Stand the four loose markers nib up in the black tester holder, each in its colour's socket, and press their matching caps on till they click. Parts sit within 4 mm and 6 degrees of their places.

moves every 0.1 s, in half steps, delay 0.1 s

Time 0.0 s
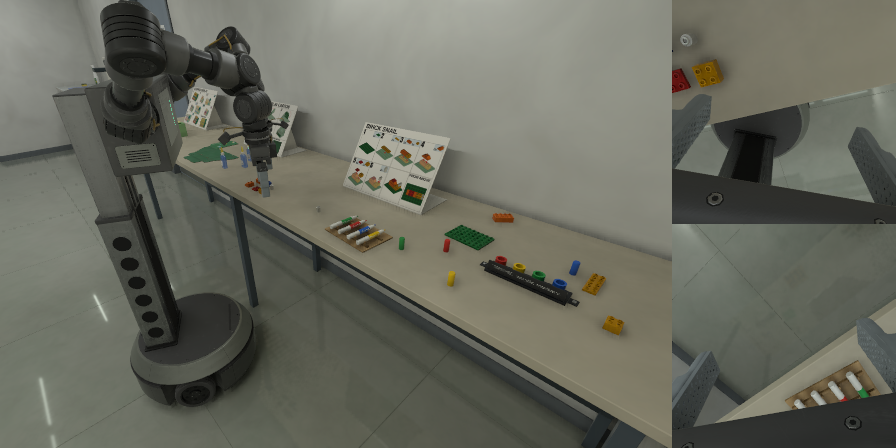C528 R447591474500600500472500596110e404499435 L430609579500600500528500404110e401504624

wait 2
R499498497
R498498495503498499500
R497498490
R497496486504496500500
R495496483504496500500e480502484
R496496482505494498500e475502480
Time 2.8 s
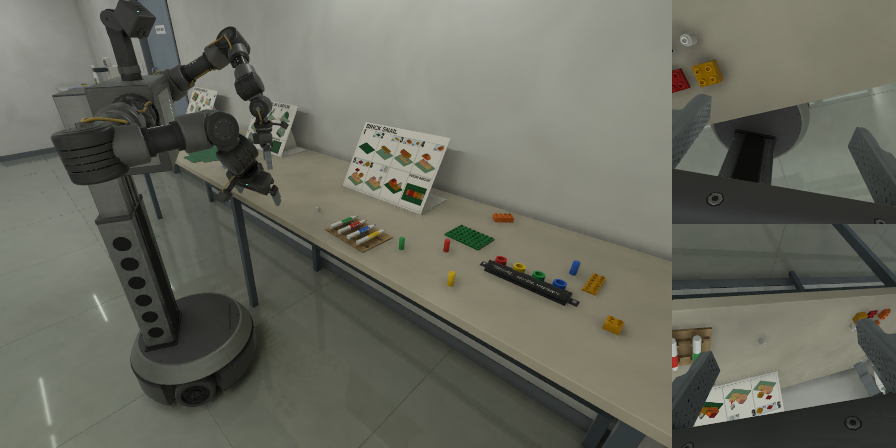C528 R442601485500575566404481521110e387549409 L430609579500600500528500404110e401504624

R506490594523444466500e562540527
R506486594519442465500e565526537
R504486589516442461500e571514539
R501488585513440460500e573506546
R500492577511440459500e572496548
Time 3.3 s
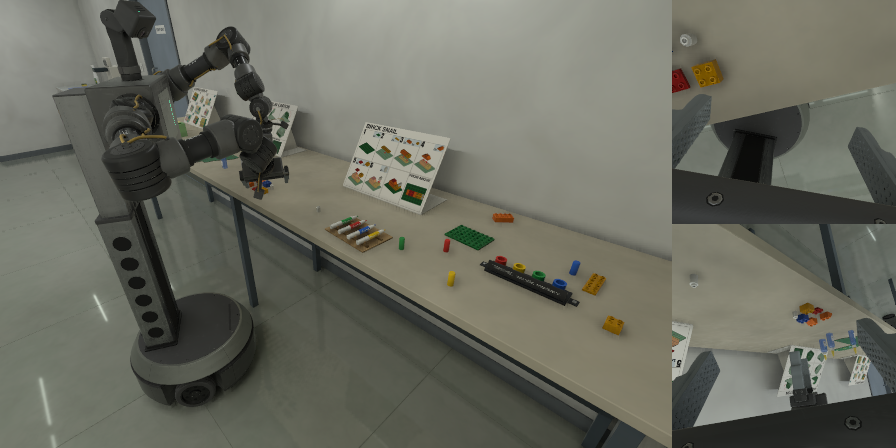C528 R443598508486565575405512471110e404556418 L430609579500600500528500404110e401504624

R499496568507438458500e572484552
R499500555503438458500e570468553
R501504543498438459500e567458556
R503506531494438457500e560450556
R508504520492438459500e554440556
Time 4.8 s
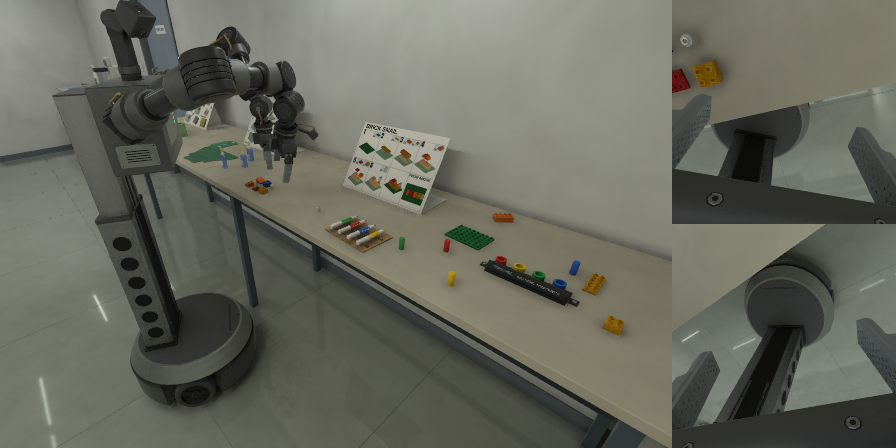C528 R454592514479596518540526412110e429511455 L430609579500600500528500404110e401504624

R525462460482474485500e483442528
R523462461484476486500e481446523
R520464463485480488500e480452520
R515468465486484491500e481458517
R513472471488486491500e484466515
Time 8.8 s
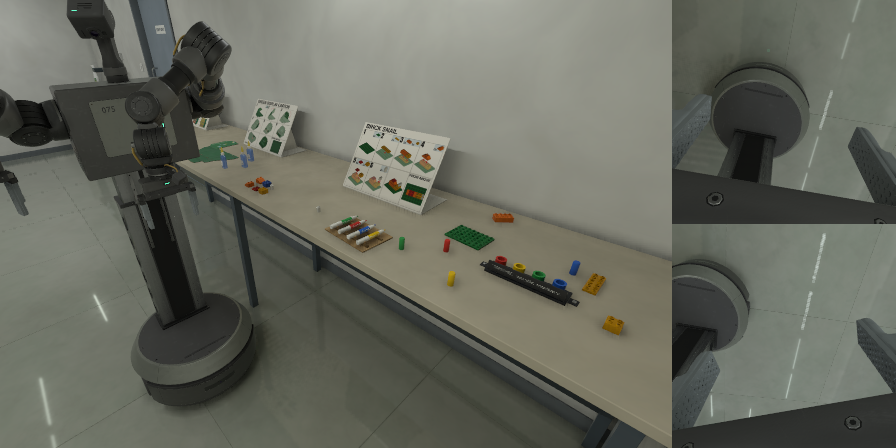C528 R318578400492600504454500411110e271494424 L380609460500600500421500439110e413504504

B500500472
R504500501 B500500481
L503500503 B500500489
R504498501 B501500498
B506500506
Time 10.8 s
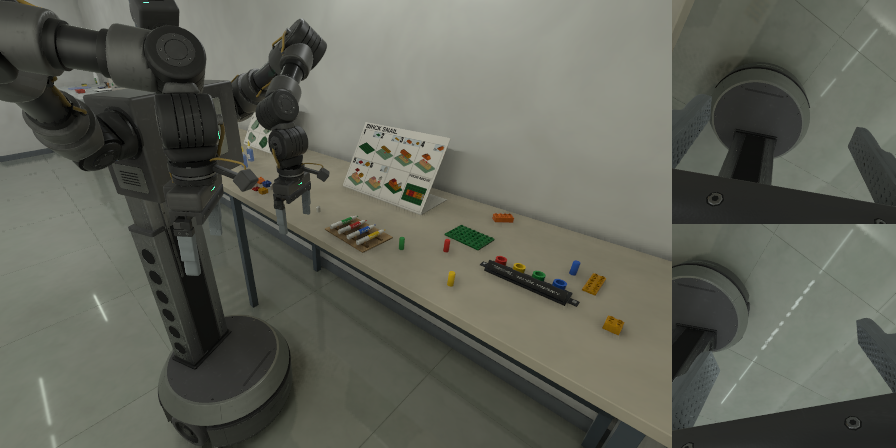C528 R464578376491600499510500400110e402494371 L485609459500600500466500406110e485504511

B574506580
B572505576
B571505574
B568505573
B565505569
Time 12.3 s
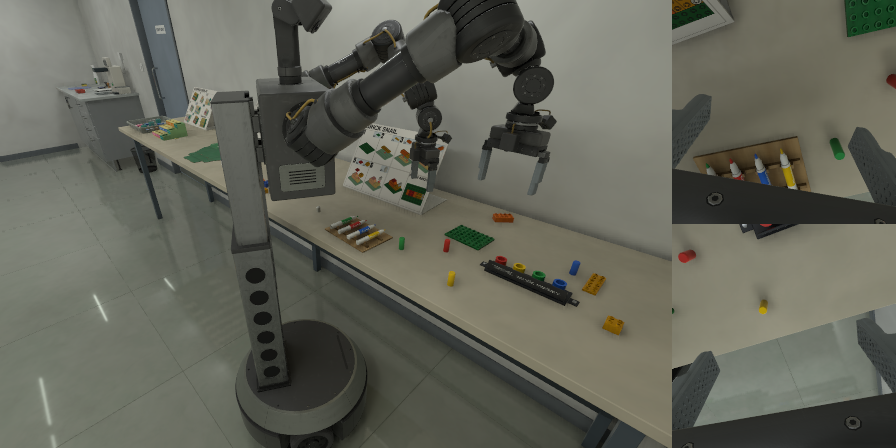C528 R597578437493600494562500421110e554494402 L569609519499600500522500402110e543504565

hold
hold
hold
hold
R501500503
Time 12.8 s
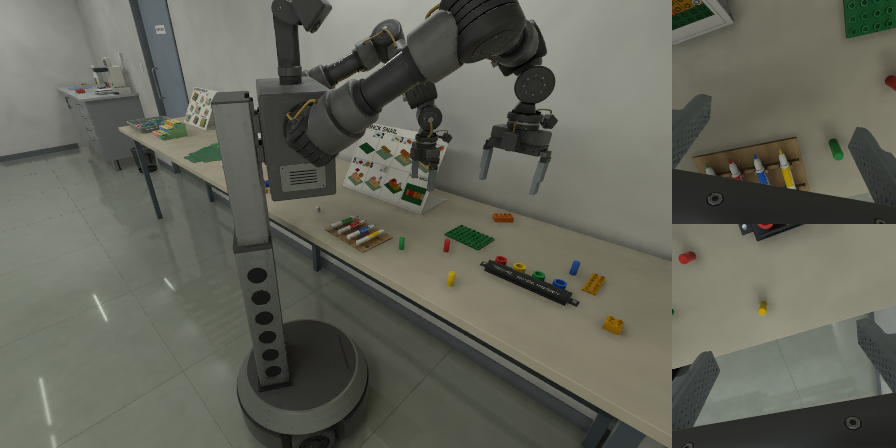C528 R597578437493600495562500422110e554494402 L569609518500600500522500402110e543504565

R500500500 L502500501
hold
hold
hold
hold
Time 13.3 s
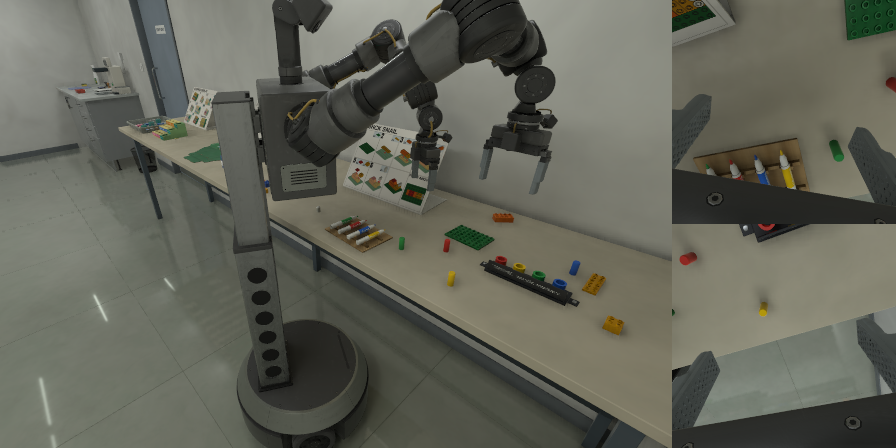C528 R597578437493600495562500422110e555494402 L569609518500600500522500402110e543504565

R482512519497500503460 L487498523500494500500 B500500500
R461528537496500505460 L473496545500490500500
R441542555493500508460 L459492570500484500500
R430550568493500508460 L449492586500480500500
R426554575492498510460 L444494594500478500500
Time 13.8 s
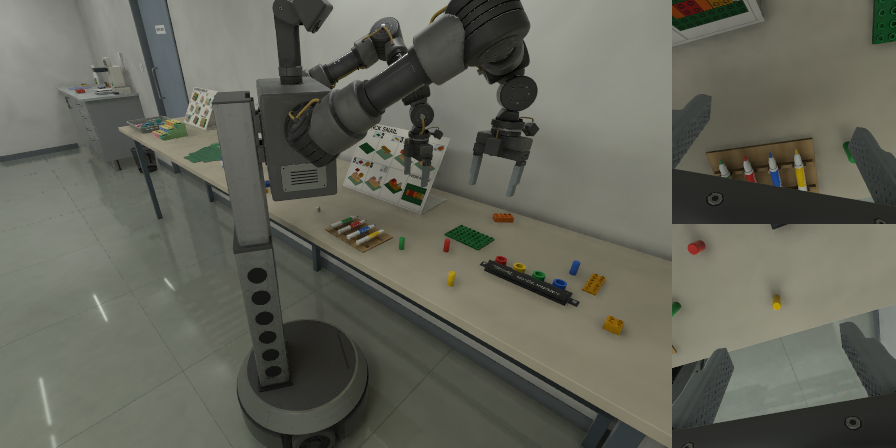C528 R585587448488599490562499422064e559496407 L561608533500600500534500406110e541501577

R426556575494498511464 L443494596500478500500
R424558574493500512500e537520567 L444494594500478500500e467482590
R423560572491500512500 L444494594499478502500e461482588
R422558574491500512500 L444494594499478502500
R424558574492498510500 L443494596500478500500
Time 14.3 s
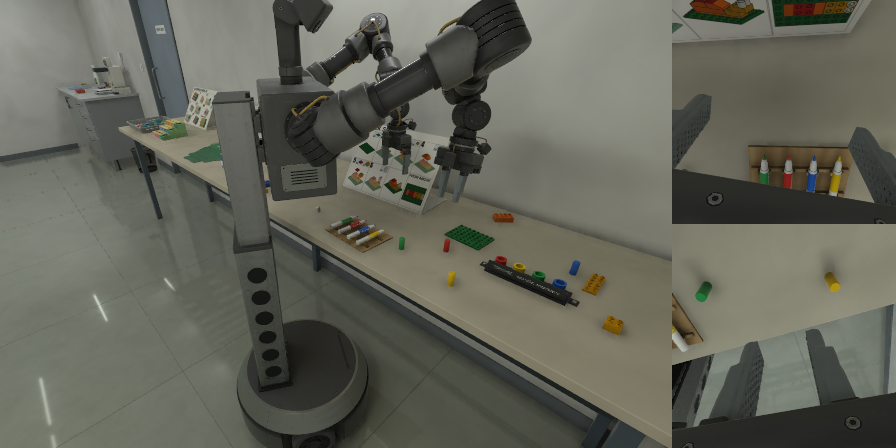C528 R568600465480596483563499422035e569502424 L548607554500600499549499413110e533497601

R424558574494498511500 L443494596502478501500e450508601
R424558574494500511500 L443494596502478501500e442516605
R424558574491500512500 L443494596501478503500e434518606
R424558574491500512500 L443494596500478500500e425526607
R424556574492500510500 L447494591500478500500
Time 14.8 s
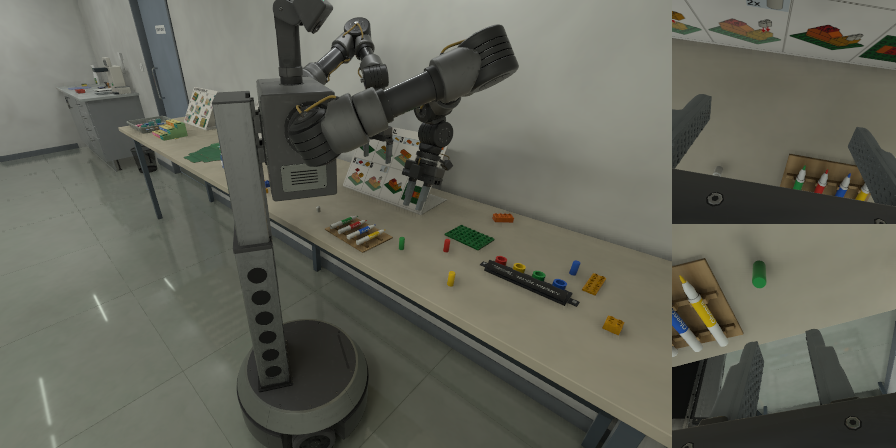C528 R548616485470592475563499423035e576514449 L533605581501600499566499425110e517501627

R425556571494500511500 L451496582502482501500e420484556
R430556562495500509500 L459496564501486503500e433424492
R438556547495500507500 L471492545501488503500e449424477
R450552531 L484490526501492503500e467462490
R462550516499500502500 Le484494503
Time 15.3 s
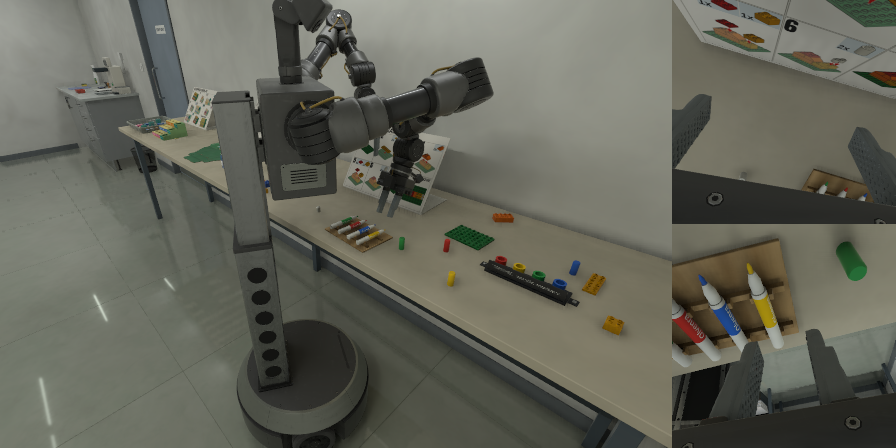C528 R533629497465589471564500423035e576530471 L525604593499600500574500433110e502492632

R476536508
hold
R498504499 L501498498
hold
hold
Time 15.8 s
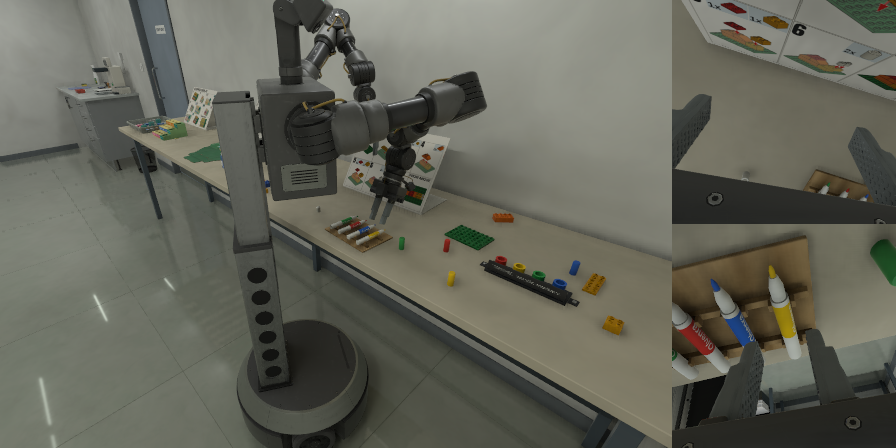C528 R530633499465589471564500423035e576534473 L525604594499600500574501433110e501492632

R500500500
hold
R495512496
R490530488
R483546483500502500500
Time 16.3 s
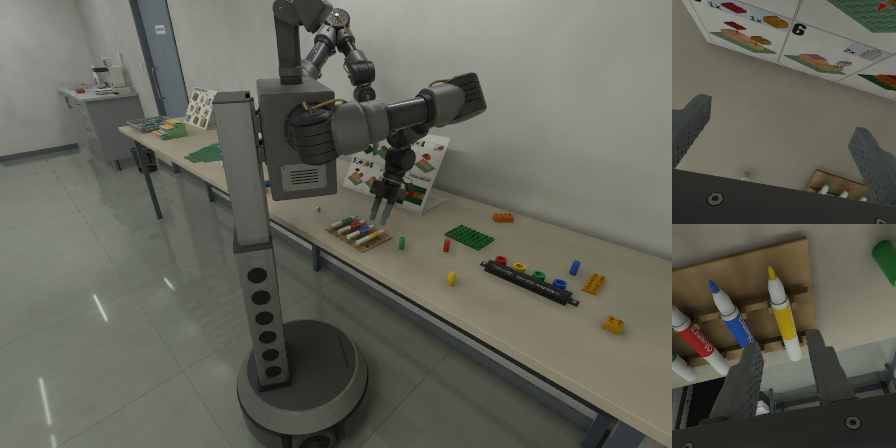C528 R529636498465589471564500423035e576537473 L525604594499600500574501433110e501492632

R483550483
R484546486500502500500
R485536488
R490524492
hold
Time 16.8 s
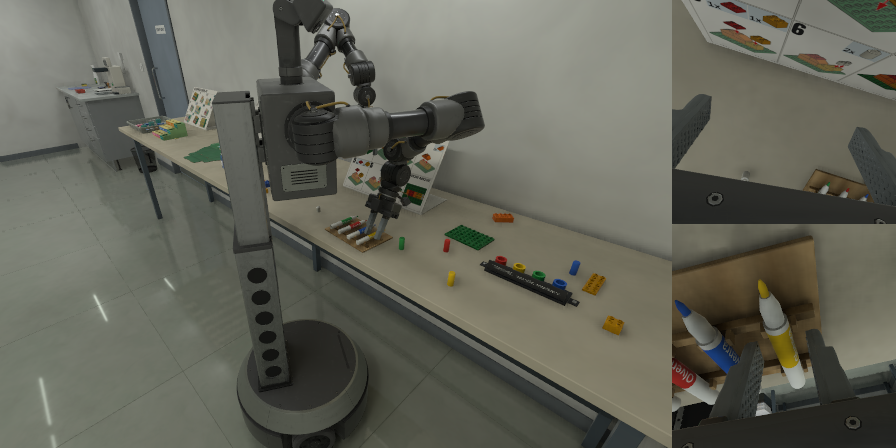C528 R525646494465589471563500422035e577546473 L525604594499600500574501433110e501492632

R498502499
R500500500500500500465
hold
R500500500
R498500499
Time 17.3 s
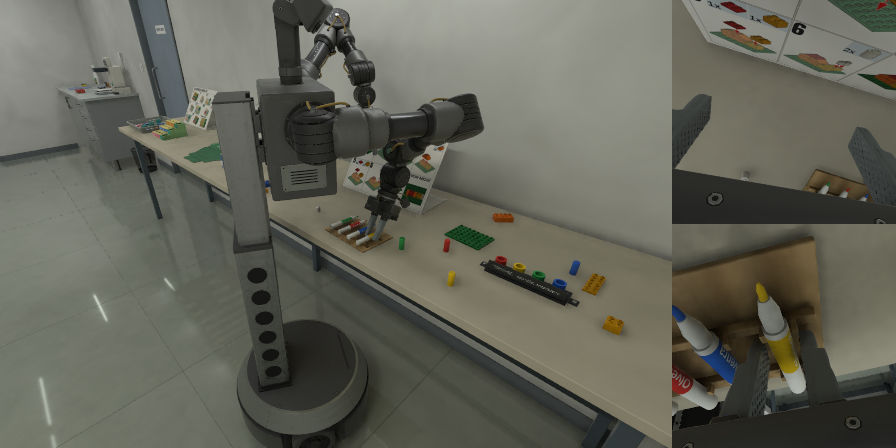C528 R525647494465589471563500422014e577547473 L525604594499600500574501433110e501492632

Re501496503
hold
hold
hold
R501472498
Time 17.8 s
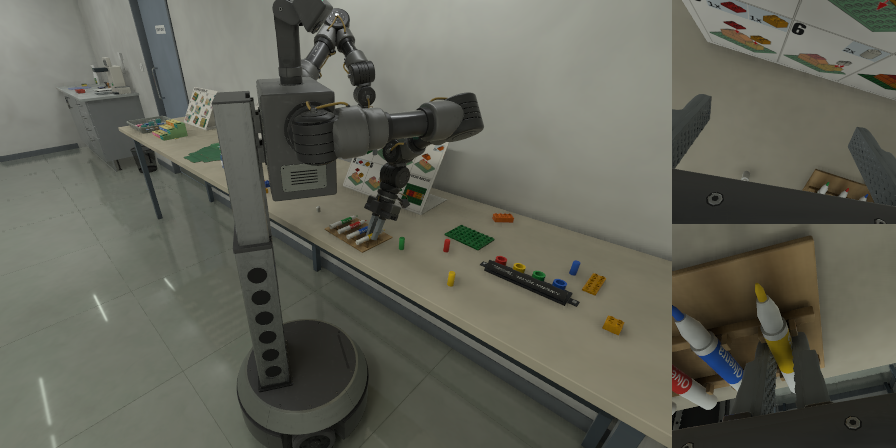C528 R525646494464589471563500422014e577546474 L525604594499600500574501433110e501492632

R506442496
R527422484503500497500
R549426471507500492500
R570448460515500482500e508424420
R580474457522498474500
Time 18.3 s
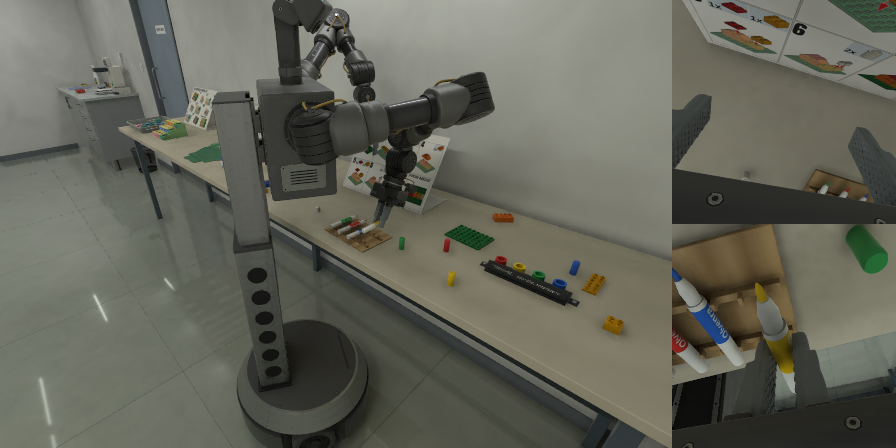C528 R534631490470592476563500422014e579530462 L525604594499600500574501433110e501492632

R582488458524498468500
R580492461524498468500
R580490463527498467500
R578492462527498467500
R580490461528498465500
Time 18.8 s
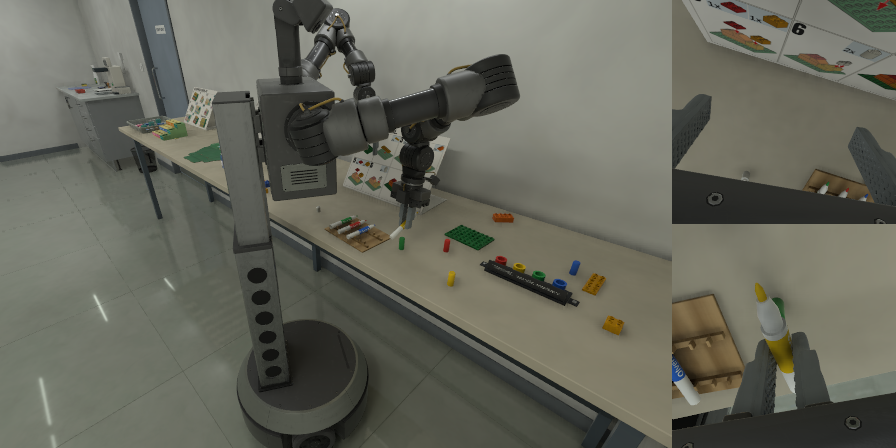C528 R556629479500600500564500423014e579524437 L525604594499600500574501433110e501492632

R580490461527498467500e486500382
R580488461527498467500
R578488462527498467500
R578488462529498468500
R578486462529498468500
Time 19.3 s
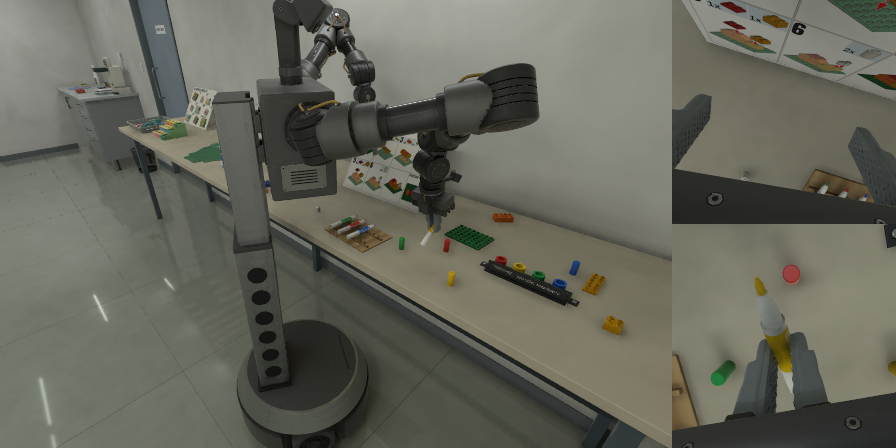C528 R575626469526594524566500425014e573528405 L525604594499600500574501433110e501492632

R578486461529498468500
R578484462529498468500
R576484462529498468500e408564374
R576484462528498470500
R563486468525498473500
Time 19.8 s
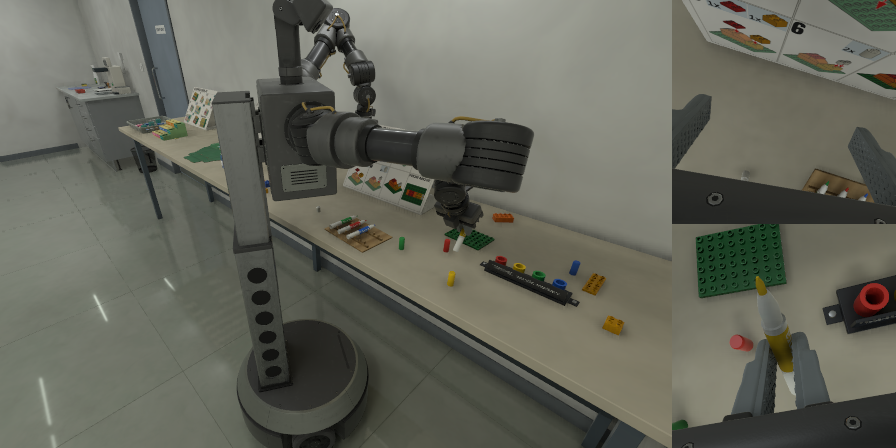C528 R592622461547578542567500426014e553543373 L525603593499600500574501433110e501492632

R547488477518500479500
R526492488
R509496499504500495500
R501500503
hold
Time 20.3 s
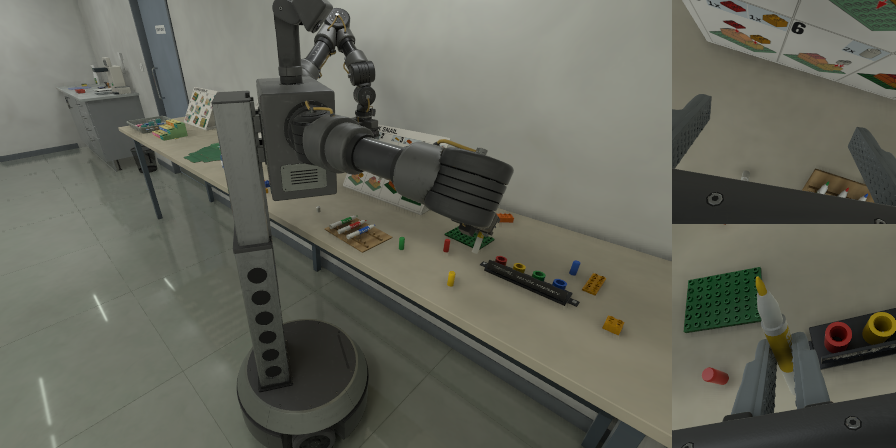C528 R599621457554569548567499426014e545548366 L525604594499600500574501433110e501492632

hold
R514496492506498496500
R531492484513498488500
R553486471520498480500
R568482461525498473500
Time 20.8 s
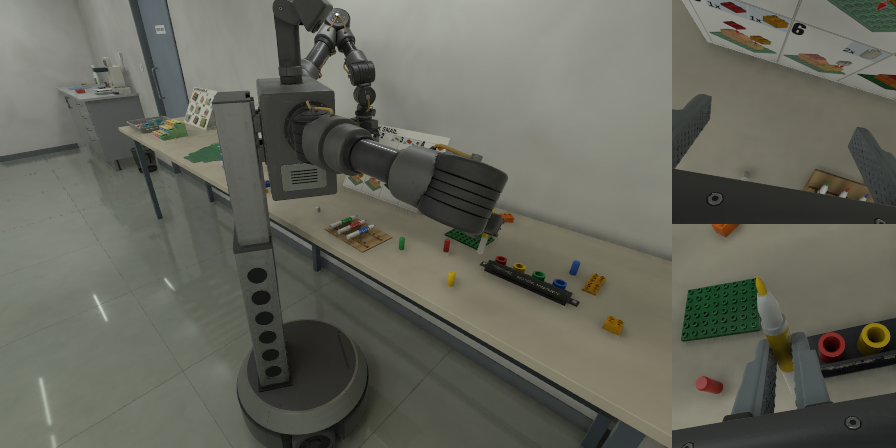C528 R604619455558561554568500426014e541551363 L525604594499600500574501433110e501492632

R580484451524498475500
R583492447518500479500
R570506455510500489500
R547520470
R522518487
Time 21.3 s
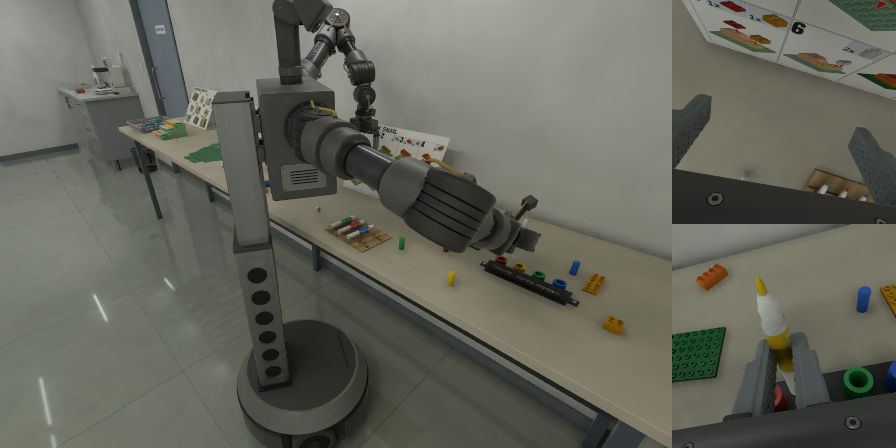C528 R622619444565545561569501427014e539555362 L525604594499600500574501433110e501492632

R506508496
hold
hold
hold
R502508501504500495500
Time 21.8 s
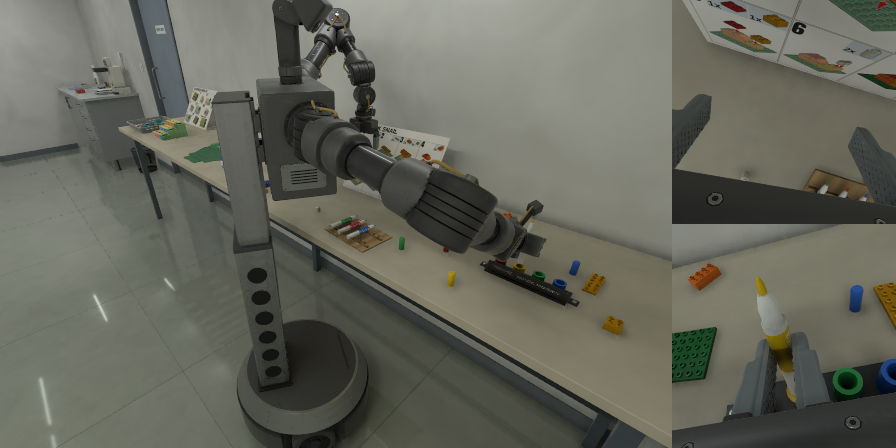C528 R623620443565545561568500427014e539555363 L525604594499600500574501433110e501492632

R502516501508500490500
R500526500507500492500
R499528497
R498532499501500498500
R500536500e515512512
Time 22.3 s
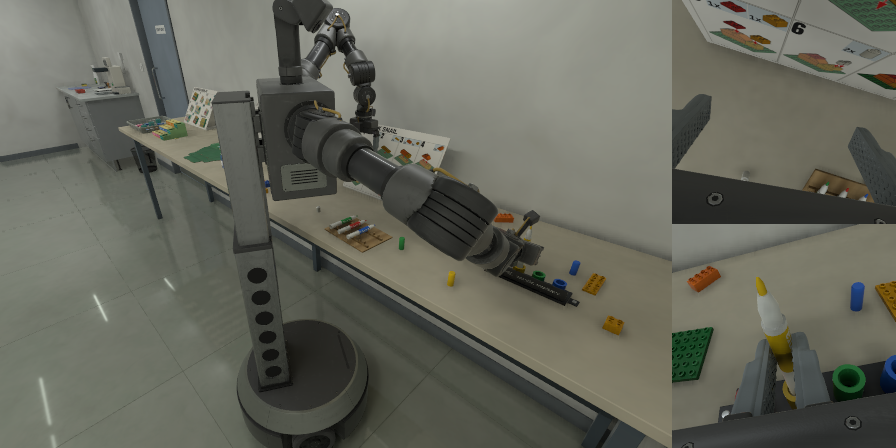C528 R623626443567540563569500427014e541560364 L525604593499600500574501433110e501491632

R499536502
R500530500
R500520500
hold
hold
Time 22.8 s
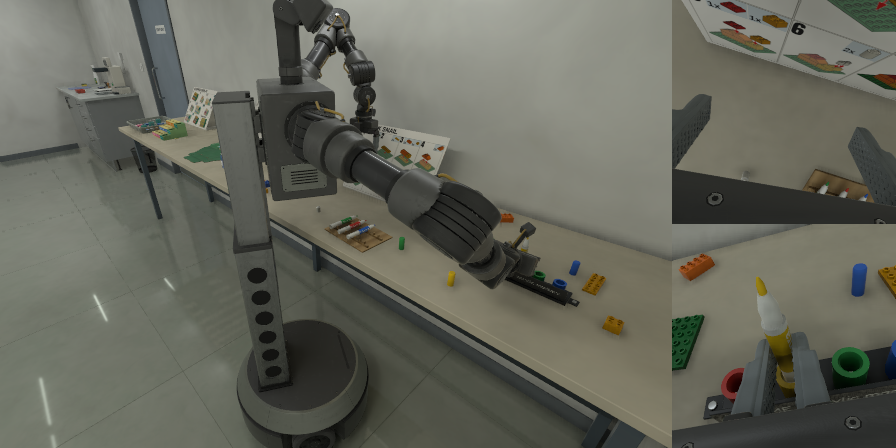C528 R623632443567539563569500427014e543562366 L525604594499600500574501433110e501492632

hold
hold
R500502500500500500520
hold
R500500500
hold
